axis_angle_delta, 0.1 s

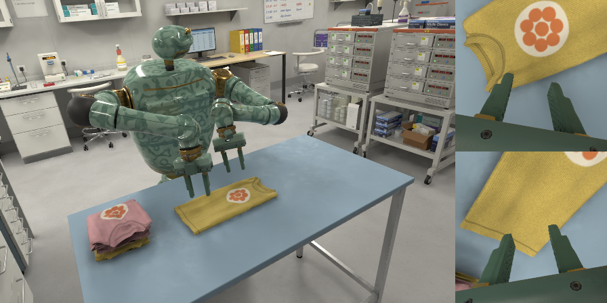R 554 -124 86, 20 0 -98, 60 79 12, 43. L 484 56 85, 32 0 -95, -59 -78 -20, 43. Base. Camera 1301 -435 606, -78 45 -43, 52 85 -7

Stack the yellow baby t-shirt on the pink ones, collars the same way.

right position: 1.2 1.1 0.2; rotation: -0.19 0.28 0.94 8.1; gripper: 4.5
left position: 0.1 -1.2 0.1; rotation: -0.31 0.25 0.92 8.0
